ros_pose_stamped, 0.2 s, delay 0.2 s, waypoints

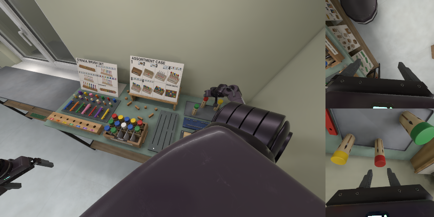R 334 -724 960, 43 -37 -82, 65 76 0, 42. L 510 342 1068, 0 0 -100, 0 100 0, 110. Base. Head -41 54. Camera 110 -49 1633, 44 -38 -81, -65 -76 0
right_pose: {position: {x: 0.3341, y: -0.7237, z: 0.9602}, orientation: {x: 0.333, y: 0.895, z: -0.104, w: 0.278}}
right_gripper: {position: 0.0425}
left_pose: {position: {x: 0.5097, y: 0.3419, z: 1.0677}, orientation: {x: 0.000, y: -1.000, z: 0.001, w: 0.001}}
left_gripper: {position: 0.1100}
base: {forward: 0.0000, left: 0.0000, turn_left: 0.000}
head: {pan: -0.711, tilt: 0.948}

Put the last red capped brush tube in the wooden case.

right_pose: {position: {x: 0.3339, y: -0.7212, z: 0.9598}, orientation: {x: 0.333, y: 0.895, z: -0.104, w: 0.278}}
left_pose: {position: {x: 0.5096, y: 0.3418, z: 1.0678}, orientation: {x: 0.000, y: -1.000, z: 0.001, w: 0.001}}
base: {forward: 0.0004, left: 0.0006, turn_left: 0.000}
